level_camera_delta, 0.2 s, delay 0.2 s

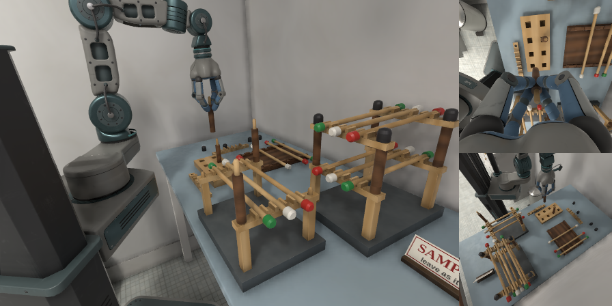R -85 144 825, 0 100 1, 91 0 -41, 13, tips 0 -14 156, 16 0 156, 0 18 157, -15 0 156. Base. Camera 431, -4 37 93, 100 10 0

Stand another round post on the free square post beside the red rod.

R532491402499500500487t500520488i471500480m500468479r530500480 B500500500
